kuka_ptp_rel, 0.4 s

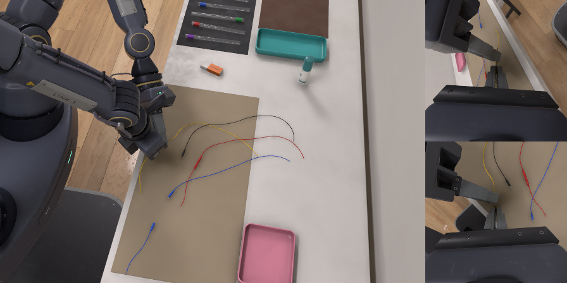R joints -71 52 -38 109 36 30 140, 370 93 44, 14 19 -97, 80 -61 0, 4. L joints 65 44 53 133 -3 7 19, 383 127 40, 35 -70 -62, -52 40 -75, 4. Torso joints 464. Camera 551 -404 885, -5 54 -84, 99 16 4

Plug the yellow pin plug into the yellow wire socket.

R: GRIP(0.0)
L: PTP_REL {A1 -1.88, A2 0.05, A3 -0.78, A4 2.21, A5 0.43, A6 -3.28, A7 0.51}
L: GRIP(0.0)
